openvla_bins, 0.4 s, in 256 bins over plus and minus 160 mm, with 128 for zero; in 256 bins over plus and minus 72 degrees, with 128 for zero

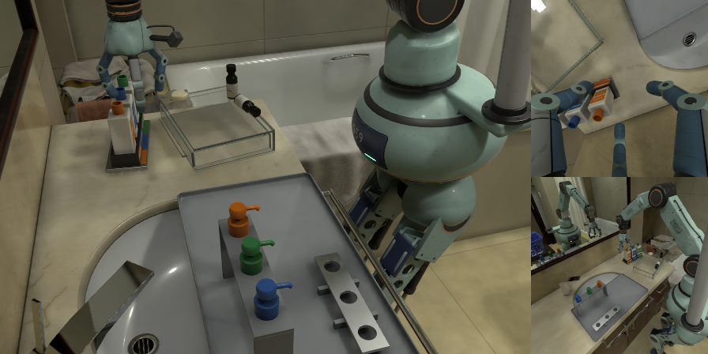R -247 -162 1002, 0 82 58, -67 43 -60, 84, tips 0 -50 147, 43 25 146, -43 25 147. Base. Camera 1413, -1 -82 -57

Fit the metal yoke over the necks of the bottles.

187 153 71 128 138 134 154 128 128 128 128 128 128 128 128 128 128 128 128
